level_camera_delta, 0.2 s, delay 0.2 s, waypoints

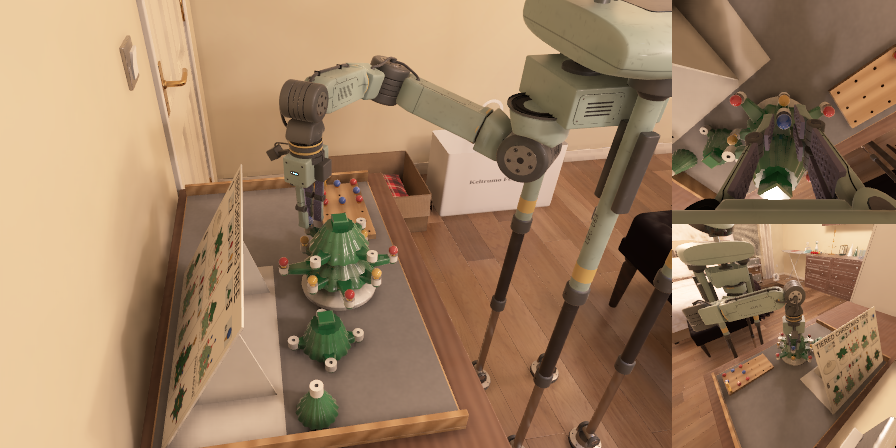R -55 598 850, 0 100 0, 48 0 88, 25. Base. Camera 756, 0 59 81, 100 0 0

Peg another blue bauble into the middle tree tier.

R500500500500501500502 B500500500
